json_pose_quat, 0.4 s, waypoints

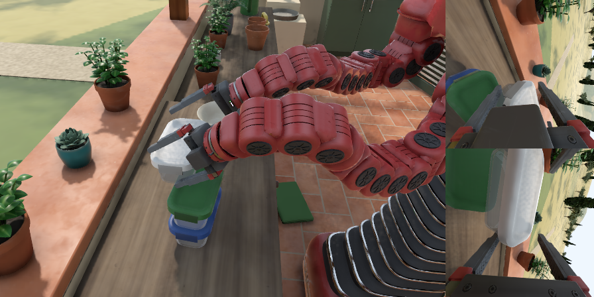R 771 245 210, 83 5 -55, 55 5 83, 80. L 781 400 206, 73 -25 -63, 60 -22 77, 80. Camera 638 890 632, 5 -80 -60, -100 -9 3
{"right": {"position": [0.771, 0.245, 0.210], "rotation": [0.329, 0.599, 0.646, 0.341], "gripper": 0.080}, "left": {"position": [0.781, 0.400, 0.206], "rotation": [0.347, 0.738, 0.521, 0.251], "gripper": 0.080}}

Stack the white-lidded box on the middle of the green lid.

{"right": {"position": [0.736, 0.294, 0.210], "rotation": [0.325, 0.606, 0.639, 0.345]}, "left": {"position": [0.751, 0.440, 0.206], "rotation": [0.356, 0.743, 0.513, 0.240]}}
